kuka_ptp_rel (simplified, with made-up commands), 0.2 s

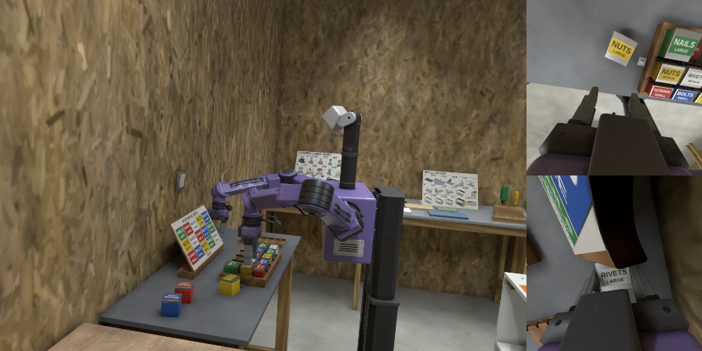R joints 98 46 69 70 -45 -85 -30, 618 -297 55, 5 20 -98, 96 -28 0, 55. L joints 147 57 39 129 -42 -88 73, 389 223 141, 0 0 -100, -15 -99 0, 56. Torso joints 742. Base. Camera 232 1721 682, 8 -98 -16, -99 -9 5

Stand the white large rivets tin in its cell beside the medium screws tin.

R: PTP_REL {A1 2.70, A2 1.24, A3 -0.35, A4 2.33, A5 0.98, A6 -1.93, A7 2.46}
R: GRIP(46.0)
L: PTP_REL {A1 0.19, A2 0.19, A3 -0.07, A4 0.22, A5 -0.04, A6 -0.08, A7 0.10}
